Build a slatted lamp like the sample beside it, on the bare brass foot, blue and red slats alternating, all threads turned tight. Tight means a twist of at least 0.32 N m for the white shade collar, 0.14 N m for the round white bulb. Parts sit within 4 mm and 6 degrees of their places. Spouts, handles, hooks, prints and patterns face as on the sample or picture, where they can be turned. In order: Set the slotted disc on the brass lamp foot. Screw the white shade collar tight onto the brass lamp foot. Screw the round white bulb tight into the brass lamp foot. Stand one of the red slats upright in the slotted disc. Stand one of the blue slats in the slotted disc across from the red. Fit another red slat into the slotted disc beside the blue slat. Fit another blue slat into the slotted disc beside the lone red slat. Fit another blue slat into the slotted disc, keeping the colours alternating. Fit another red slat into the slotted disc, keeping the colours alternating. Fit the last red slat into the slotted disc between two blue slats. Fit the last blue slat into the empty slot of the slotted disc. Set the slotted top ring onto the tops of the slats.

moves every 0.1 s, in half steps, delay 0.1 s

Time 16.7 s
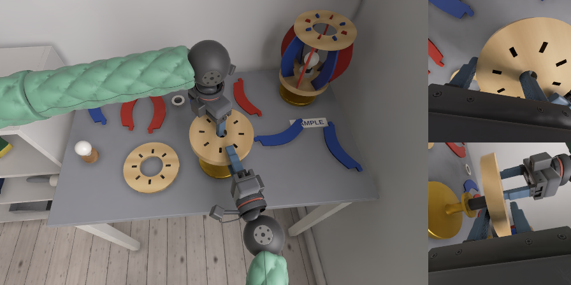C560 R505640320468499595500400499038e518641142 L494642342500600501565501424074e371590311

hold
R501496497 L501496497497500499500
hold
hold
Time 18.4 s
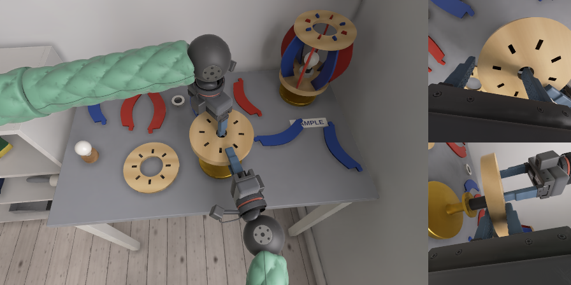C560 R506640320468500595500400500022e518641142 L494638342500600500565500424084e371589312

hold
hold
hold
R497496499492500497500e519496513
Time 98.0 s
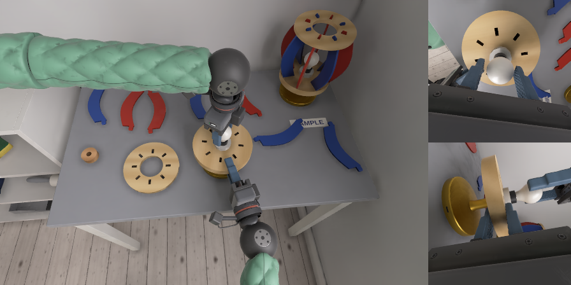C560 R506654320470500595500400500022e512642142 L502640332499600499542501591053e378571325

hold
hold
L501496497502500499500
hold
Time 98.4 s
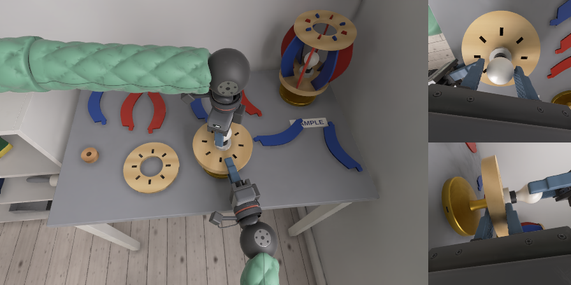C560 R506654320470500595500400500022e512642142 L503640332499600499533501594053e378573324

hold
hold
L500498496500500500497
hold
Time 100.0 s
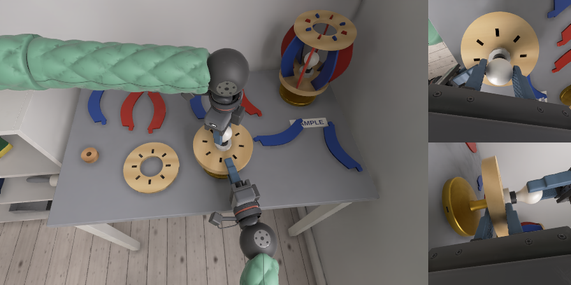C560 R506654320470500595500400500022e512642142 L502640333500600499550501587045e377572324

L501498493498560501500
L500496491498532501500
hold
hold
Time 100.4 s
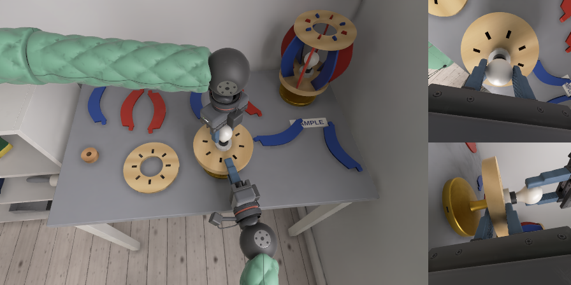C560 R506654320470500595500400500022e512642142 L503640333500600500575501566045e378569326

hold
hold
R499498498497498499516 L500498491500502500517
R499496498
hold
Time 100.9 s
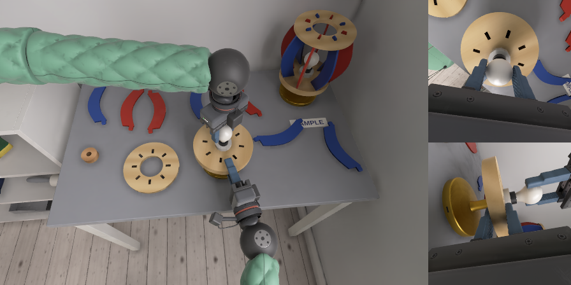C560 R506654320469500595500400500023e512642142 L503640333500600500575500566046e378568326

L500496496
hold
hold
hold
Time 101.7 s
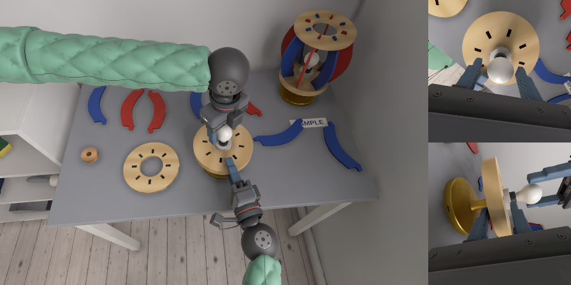C560 R506654318469501595499400501038e515641141 L502638332500600499576501565061e378568326

R522490440500502500500e526494452 L502428504501502502500
R527480440499502498500e539490452 L506430526504504503500
R531470449497500499500 L511450550509508505500
R536466459497500499500 L515490573515512508500
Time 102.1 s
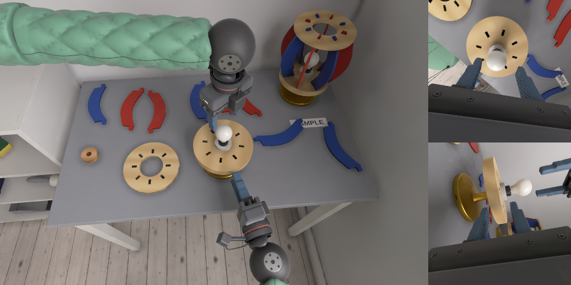C560 R511651307470502595499400502038e520640130 L503625336498600502577500564061e378562329

R541466465496500500500 L517530585518514509500
R543464466495502498500 L515554586519514511500
R546460467494502496500 L516560588519514511500
R542460467495502498500 L514562584519514511500
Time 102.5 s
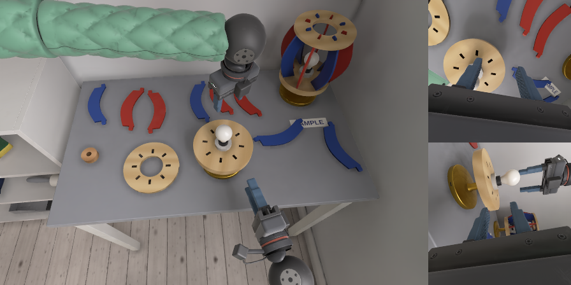C560 R520645300470507595498400506038e535636122 L506632354492599514583499556061e385560331

R542460467495500498500 L514562584520514508500
R542462467495500498500 L516562583520514508500
R544462468495502498500 L519562582520514508500e571510495
R544462468493502499500 L526566581520514510500
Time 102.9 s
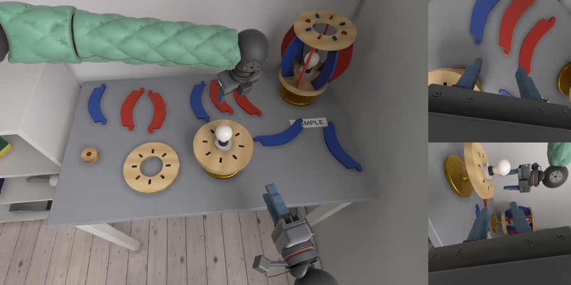C560 R529637293471511595496401511038e544631115 L510646373487595527588499547061e395562331

R543464468492502497500 L530566576520516510500
R543466468494502496500 L538568566520516508500
R541468469495500498500 L540564561518514509500
R534476475496500500500 L535552545514510506500
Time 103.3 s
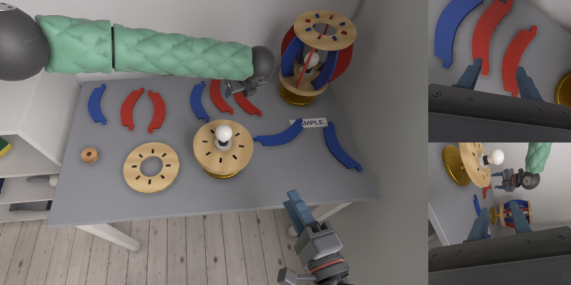C560 R538630286473517595495401516038e546629109 L517661389484590541593500537061e411565328

R524484482497500499500 L527534529511506504500
R508490489 L512518512507504501500
hold
hold
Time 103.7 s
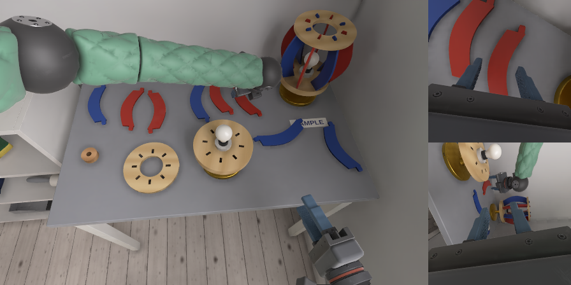C560 R543628283473519594494402518038e550627105 L522667395483586547594501533061e423568324

hold
hold
hold
L497498499
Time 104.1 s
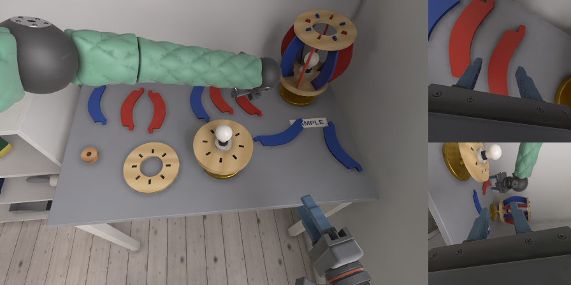C560 R543628283473519594494402518038e550627105 L522667395483586547594500533061e423568324

R497498499
hold
L497498499
hold
hold
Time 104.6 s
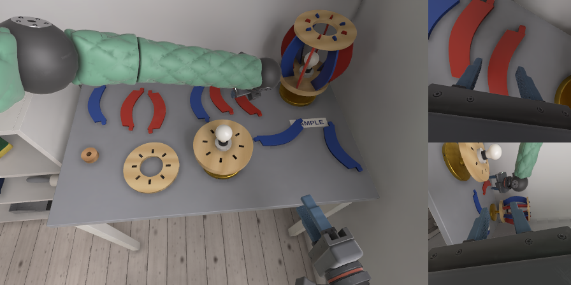C560 R543628283473519594494402518038e550627105 L522668395483586547594500533061e423568324

L498502501500500500497
L497510504500500500496
L495518504
L495520504499500498497
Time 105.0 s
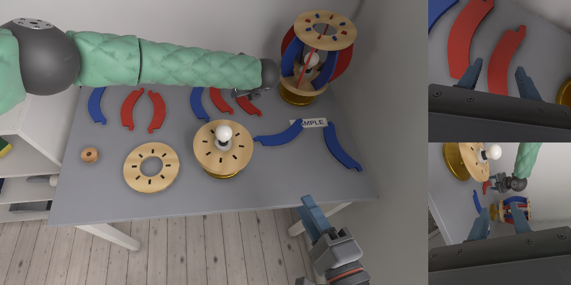C560 R543628283473519594494402518038e550627105 L522669395483586547594500533057e424569324

L497518504
L496516502
L497510499
L497506499
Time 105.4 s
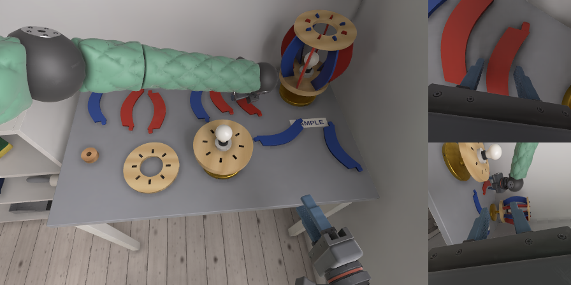C560 R543628283473519594494402518038e550627105 L521674396484587547594500533054e426571322

hold
hold
hold
L498496496500500500493
hold
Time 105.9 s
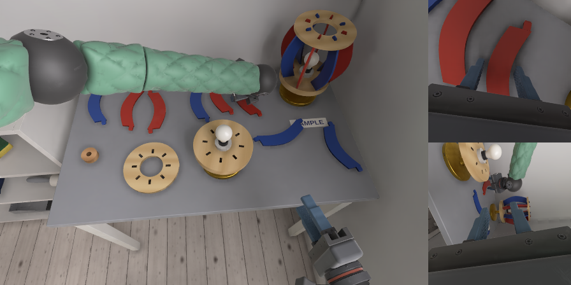C560 R543628283473519594494402518038e550627105 L521675396484587547594500533054e426572321

L497496499
L497498499500500500493
hold
L499496498500500500493
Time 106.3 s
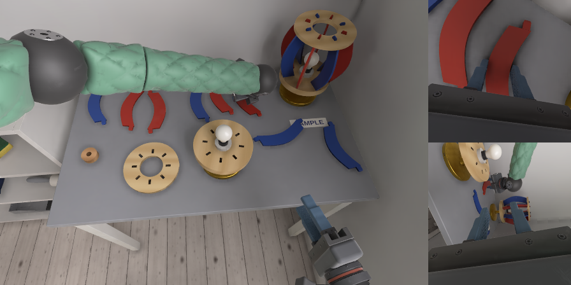C560 R543628283473519594494402518038e550627105 L521675396483587547594500533041e426572321

hold
L497496499500500500493
L497496499500500500504
hold
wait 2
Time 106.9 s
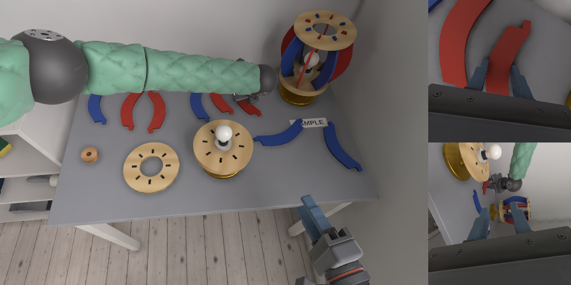C560 R543628283473519594494402518038e550627105 L521675396483587547594500533040e427572321

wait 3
L496496497
hold
hold
L497496499
hold
R498496501 L497492499499498498500
R503488507498502501500 L499476498498496496500
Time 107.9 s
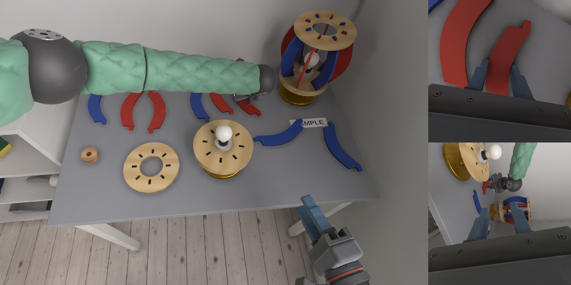C560 R543628283473519594494402518038e550627105 L521675396483587547594500533040e426572322

R512478516 L498456496498492492500e494484510
R524480531494506505500 L498434496496486482500e476476518
R535488541488512512500 L500416496492480475500
R534498543484514517500 L500414491491478473500
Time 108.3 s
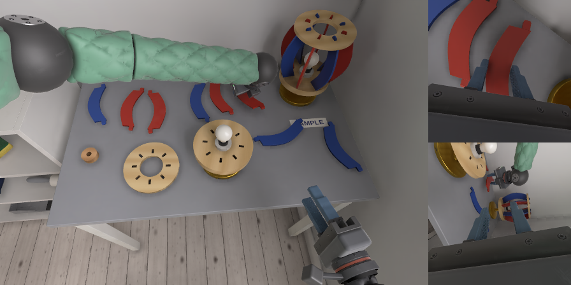C560 R547625288475521595498402521038e549629110 L521664396488589544591492541040e421568325

R535508541482516518500 L501416488491476471500
R534512539483518519500 L502416486491476471500
R537514540483518519500 L503414483490474469500
R536518538482516518500 L503418479491476471500e462488509
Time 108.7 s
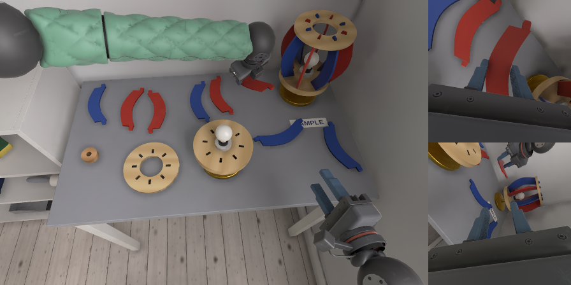C560 R555627297483530594515407533038e540634122 L522647393500593536579478557040e408564329

R535518536482516518500 L503418474491476471500
R535518536483518519500 L506418466491476471500
R535516536482518518500 L505426460491476471500
R534518535482518518500 L504432449492476470500
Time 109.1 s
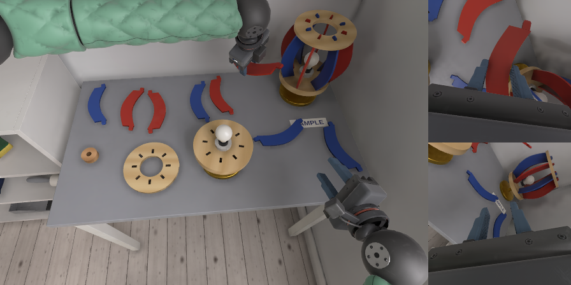C560 R563632306489540591532415542038e533638136 L523630387514594531561467572040e397562331

R534518535483518519500 L504442440492476469500
R534518535483516519500 L504458429491476471500
R537518535480516518500 L506470420491476471500
R537520535480516518500 L507484417491476471500
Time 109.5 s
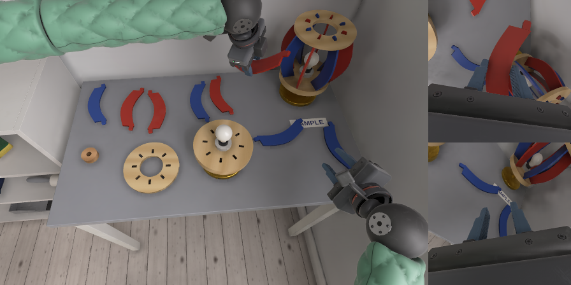C560 R570636314493551586548426547038e529638150 L524619374529591529539461583040e386564329

R535518536483518519500 L506492415490474469500e466538476
R535518536483518519500 L505498413492474469500
R532518534482518518500 L504496416492476470500
R534516535482518518500 L505498413491478471500
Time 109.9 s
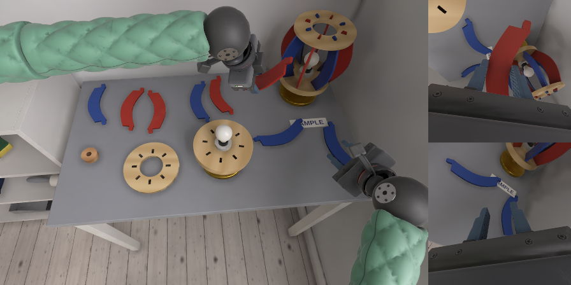C560 R577641322495561579564441549038e529636165 L525619357543585530514461591040e377572324

R534516535482516518500 L503498414491476471500
R534518535482516518500 L503500414492474469500
R533520533483518519500 L504498416492476469500
R533522531483518519500 L504496416492476470500
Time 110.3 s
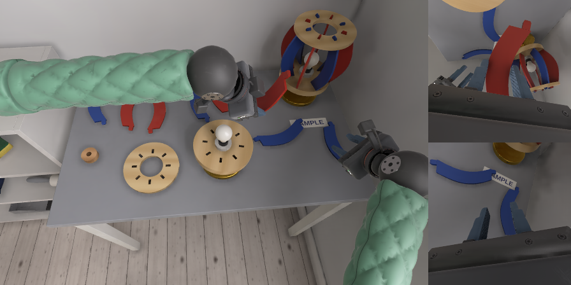C560 R584645330495571571577457548038e530632179 L525619340555576534489467594040e370583316

R533524533480516518500 L502498412491476471500
R528528531480516518500 L503498414492476470500
R528532526482518518500 L499500420492476470500
R525538524483518519500e525462561 L492506419492474470500e487570422
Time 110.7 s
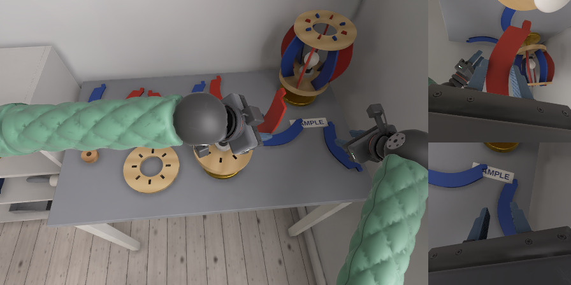C560 R591652337493579561587476542038e532626193 L526618322564566540466478591040e366597303

R518540520483516519500 L482512431492476470500
R516544515482516518500 L467524458492476470500
R511548508484516517500 L455532490491478473500
R506540504486512513500 L458530514494482478500
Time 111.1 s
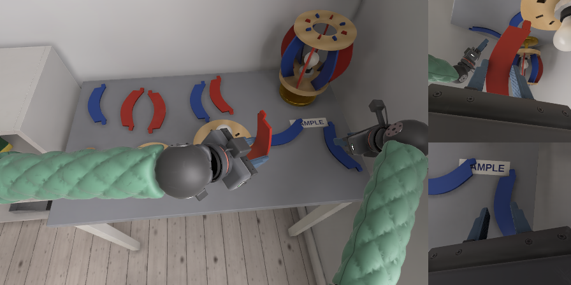C560 R595661342488585551594493533038e536620203 L520623311569554548447493584040e360611285

R503530501491508509500 L468522522498490486500
R502516499 L485512514499494494500
R503504496 L495502504
hold
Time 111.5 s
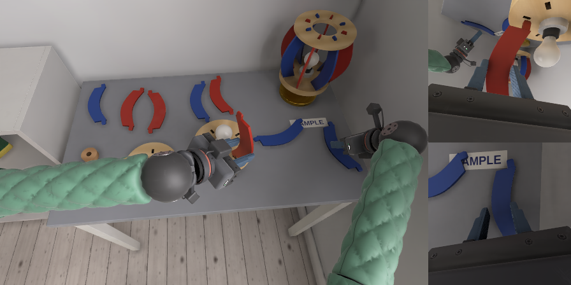C560 R595667342486587547596500529038e537617208 L515627315570549552441500580040e352615276

hold
hold
hold
L503498496
R500494496
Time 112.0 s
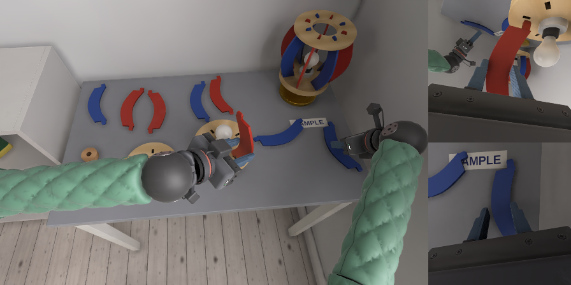C560 R595667342486587547596500529038e537617208 L515627315570549552441500580040e352615276

hold
hold
R501498497
hold
R501496497500500500516 L501498497
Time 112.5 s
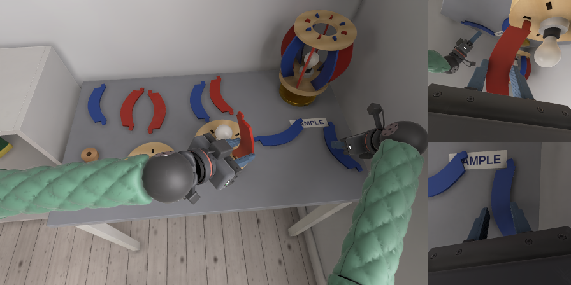C560 R595667342486587547596500529038e537617208 L515627315570549552441500580040e352615276

L503502496501502502500
R500500500 L503502496
R499508503500502500500 L503502496
R499514503 L501504497
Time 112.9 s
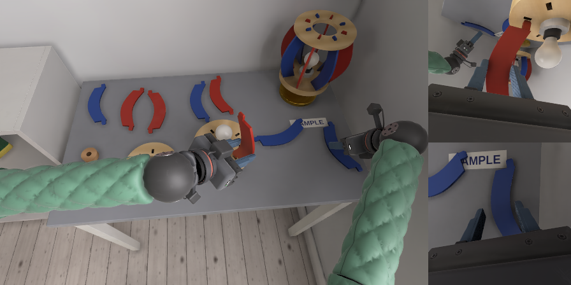C560 R596668342486587547596500529054e537617208 L515628315570550551441499581040e352615276

R497522504503502501500 L501508497
R497524504 L501508497
R498522501 L500504496
R502514499 L499500498
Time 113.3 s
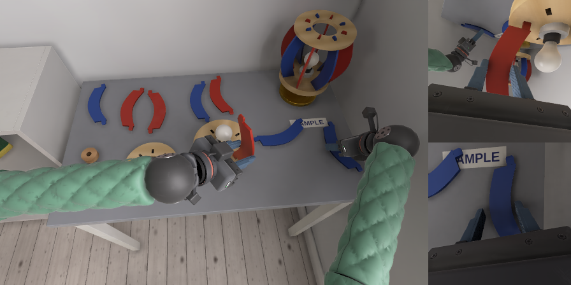C560 R595673344486587548596500527054e536616209 L516630315570550551441499581040e352615276

R501510497
L501500497
R499500498
hold
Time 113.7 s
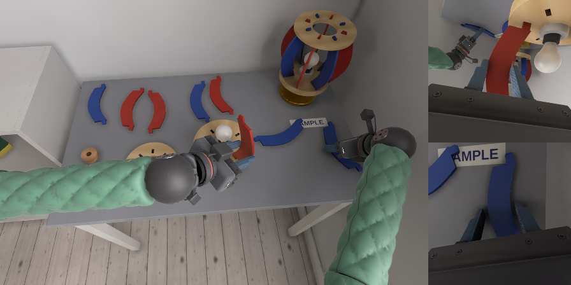C560 R595675344486586548596500527054e537616209 L516630315570550551441499581040e352615275

hold
L501502497
L501508497
L501514497
L501520497e504498505
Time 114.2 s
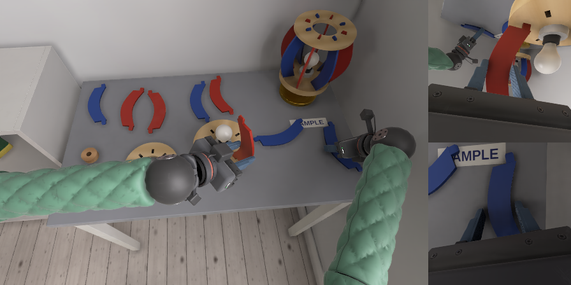C560 R595675344486587548596500527054e537616209 L516631315570550551441499581040e352616275

L499520498e503498507
L499514498e504500505
Le506502504
L501512497
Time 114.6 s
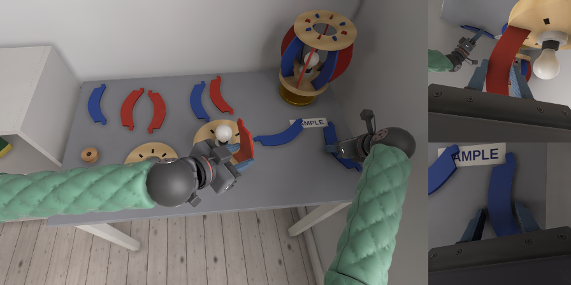C560 R595675344486586548596500527054e537616209 L516633315571548552441499581040e352616275

hold
hold
R501496497500500500493 L501512497497500504510
L501512497497500504509
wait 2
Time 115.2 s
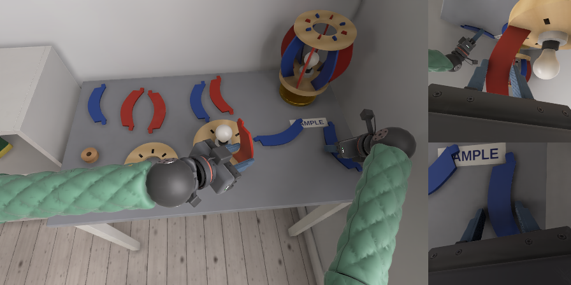C560 R595675344486587548596500527052e537616210 L515633315570549552441499581044e352616275

R499496498500500500493
hold
R498496496500500500493
hold
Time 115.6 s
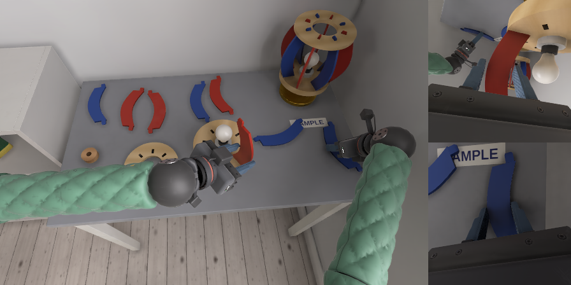C560 R595675344486587548596500527041e537616209 L516635315570550551441499581049e352616275

R501498497500500500493
R501498497500500500504
hold
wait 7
R499484498504498498500 L489490492
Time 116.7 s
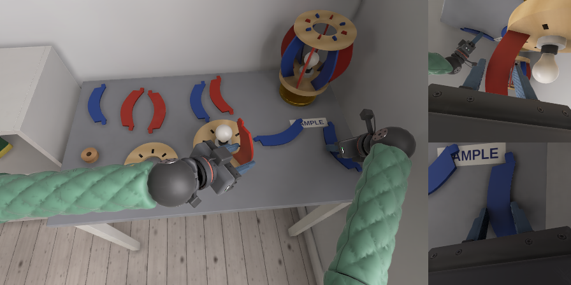C560 R595675344486587548596500527040e537616209 L516635315570550551441499581049e352616275

R499470498506494495500 L478482482
R498456501513486489500 L461474474501502502500
R496450502519480484500 L451470472503506505500
R495452503522476481500e511508481 L450472480508510512500
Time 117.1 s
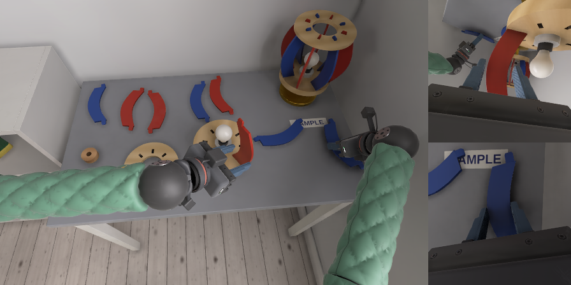C560 R595670344487585551595495532040e536618207 L511632312570550551442499581049e347614274

R493458503522476481500 L459482489510514517500
R495460504523476482500 L466490499510514517500
R492460506524474482500 L467494505511514519500
R487462506524474482500 L469500508510516520500
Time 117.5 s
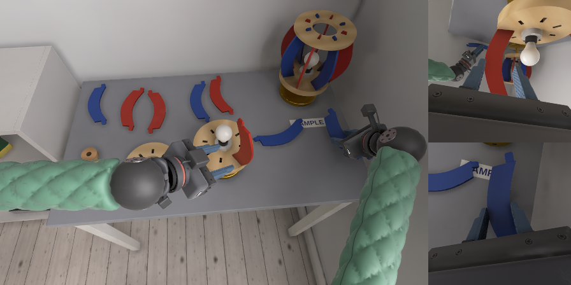C560 R594661345489578562586476546040e537621201 L502628310569554548450488586049e338605280

R485462505522476481500 L469498515511516519500
R483460506522476481500 L470502517511516519500
R481462507523474482500 L473504517511514519500
R478466506523474482500 L476506518510514520500
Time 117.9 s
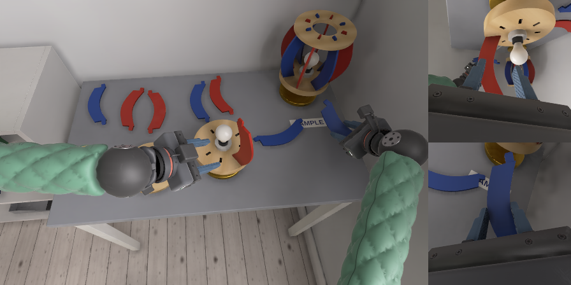C560 R590653347487568572571456555040e537623196 L495629313566560545462474589049e333595289

R477466507524476480500 L477506522510516520500
R475468508524476480500 L478508524511516519500
R473468509523474482500 L478510524511516519500
R472470507523474482500 L477510522511516519500e500460533
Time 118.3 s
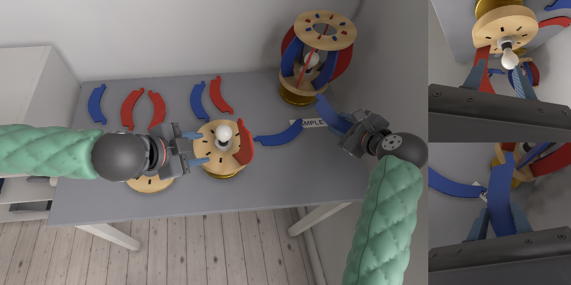C560 R585647349482558579553438557040e538625193 L490631318562566543477463590049e330586295

R470472508524474480500 L478508524511514519500
R469476508524476480500 L480508523511514519500
R466476508523476482500 L480510523510516520500
R466476508523474482500 L480508527511516519500
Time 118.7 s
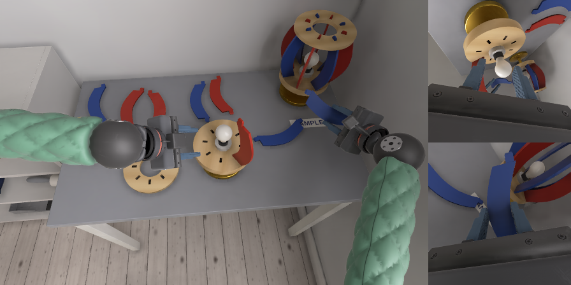C560 R579642352475548584532422554040e539625191 L485633323557570542492454588049e329578300

R466476508522474481500 L479510526511516519500
R466478508522476481500 L480510523511514519500
R468478507523476482500 L480508523510514520500
R468476507523474482500 L481508525510514520500
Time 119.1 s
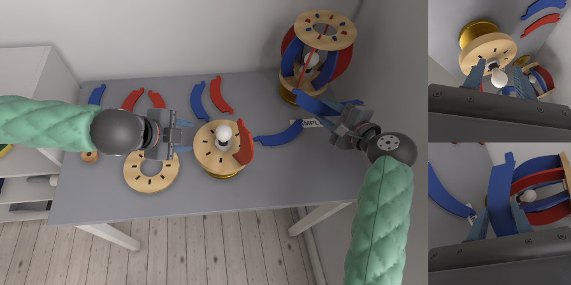C560 R571638354465538585511411545040e540625191 L481636330552575541510447584049e328572304

R468476507524474480500 L480508527512516521500
R465478506524474480500 L479510526511516519500
R465478506522476481500 L479508526511516519500
R465476506522476481500 L478508524511514519500
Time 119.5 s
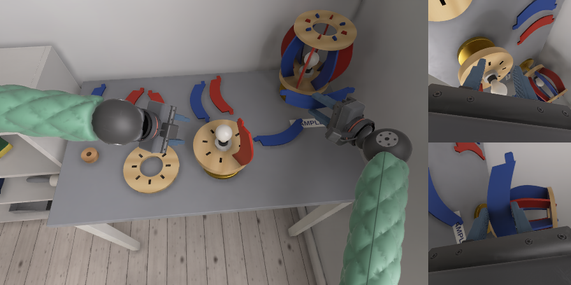C560 R564634356454530584491405529040e541624193 L476639336546578542527443578049e328568307

R465478506522474481500 L480508523511514519500
R467480505523474482500 L480508523511514519500
R467478505523474482500 L480508527511516519500
R465478506522474481500 L480510527511516519500
